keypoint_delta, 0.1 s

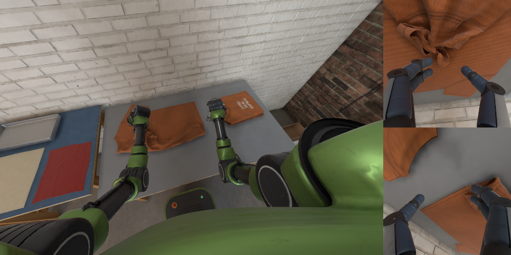R 140 748 588, -6 98 20, -27 17 -95, 90, tips 0 -54 145, 12 53 147, -12 53 147. L -358 769 484, -6 98 20, -100 -6 -1, 54, tips 0 36 146, 12 -35 146, -12 -35 147. Base. Head -15 58. Camera 855, 0 85 53, 100 0 0

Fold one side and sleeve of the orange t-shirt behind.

R500500500501499505499501496t500500500i500500500m500500500 L503509506509502494493500500t500492498i500506499m500506499 B500500500
